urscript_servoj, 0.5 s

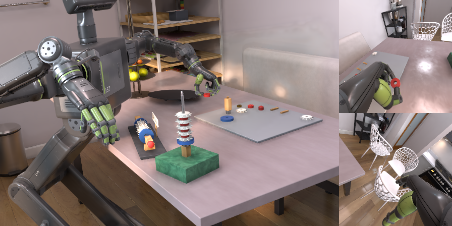R joints 93 111 -64 130 -95 84 -142, 298 -462 268, 0 0 -100, 94 -35 0, 96, tips 15 -12 123, 21 106 124, 4 106 125, -13 107 122, -28 104 102. L joints 92 103 -99 137 74 -42 53, 353 301 139, 4 -43 -90, -99 -10 0, 12, tips 17 -27 106, 18 -65 108, 7 -44 67, -10 -42 60, -22 -40 54. Torso joints 334. Base. Camera 816 -1284 604, -35 89 -30, 93 35 -8
servoj([1.6241, 1.9455, -1.1188, 2.2632, -1.6627, 1.4662, -2.4712]) # right
rq_move(0) # right
set_thumb([0.015, -0.012, 0.123]) # right
set_index([0.021, 0.106, 0.124]) # right
set_middle([0.004, 0.106, 0.125]) # right
set_ring([-0.013, 0.107, 0.122]) # right
set_little([-0.028, 0.104, 0.102]) # right
servoj([1.5998, 1.7991, -1.7343, 2.3830, 1.2906, -0.7382, 0.9269]) # left
rq_move(224) # left
set_thumb([0.017, -0.027, 0.106]) # left
set_index([0.018, -0.065, 0.108]) # left
set_middle([0.007, -0.044, 0.067]) # left
set_ring([-0.010, -0.042, 0.060]) # left
set_little([-0.022, -0.040, 0.054]) # left
set_torso([0.334])
set_base([0.000, 0.000, 0.0000])

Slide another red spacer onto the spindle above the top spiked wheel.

servoj([1.6247, 1.9467, -1.1186, 2.2632, -1.6617, 1.4658, -2.4721]) # right
servoj([1.6451, 1.4085, -1.5738, 2.2276, 1.8098, -0.8744, 0.4036]) # left
rq_move(228) # left
set_thumb([0.017, -0.028, 0.106]) # left
set_index([0.018, -0.061, 0.106]) # left
set_little([-0.022, -0.040, 0.053]) # left
set_base([0.000, 0.000, 0.0001])
